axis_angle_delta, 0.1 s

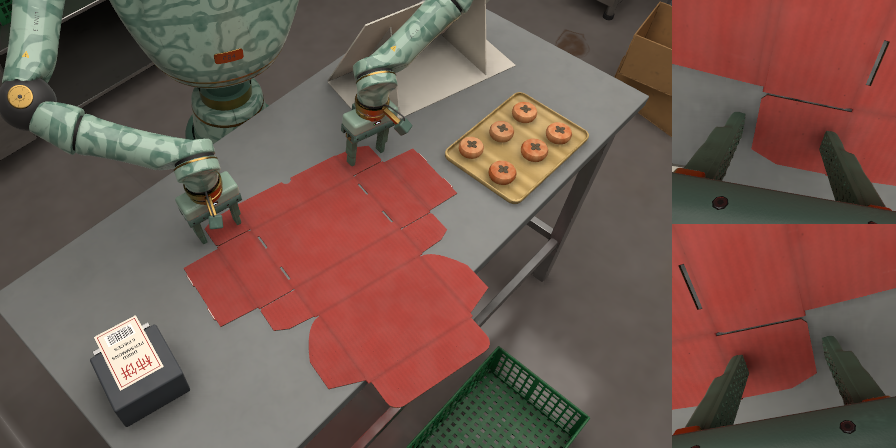R 416 -112 15, -1 7 -100, 24 -97 -7, 66. L 327 234 15, 3 -7 -100, 25 -97 7, 67. Base. Camera 1237 -153 1113, -55 19 -81, 33 94 0

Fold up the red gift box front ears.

right position: -0.5 1.3 -0.2; rotation: 0.96 0.19 -0.22 1.9; gripper: 6.5
left position: 0.4 -1.4 -0.1; rotation: -0.98 -0.20 0.03 1.8; gripper: 6.5
